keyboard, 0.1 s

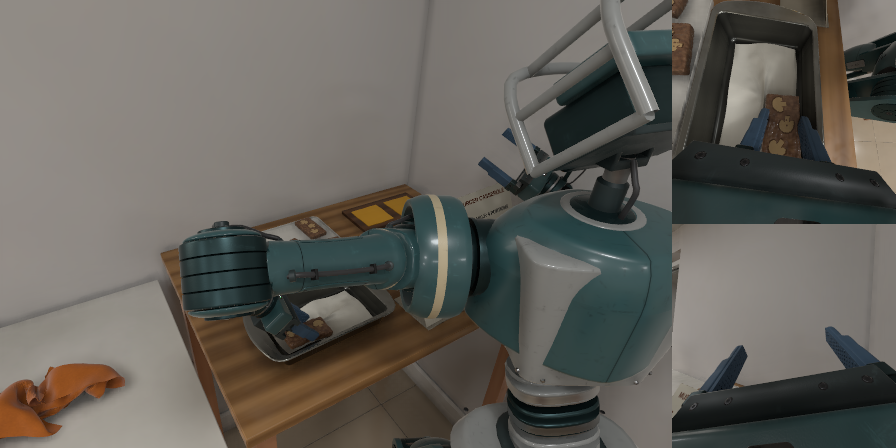R 358 357 889, -77 -45 45, 61 -28 75, 110. L -44 631 626, 60 76 27, 40 0 -91, 42. Base. Camera 678, 1 53 85, 100 -2 0

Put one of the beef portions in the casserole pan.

L> f5 x4
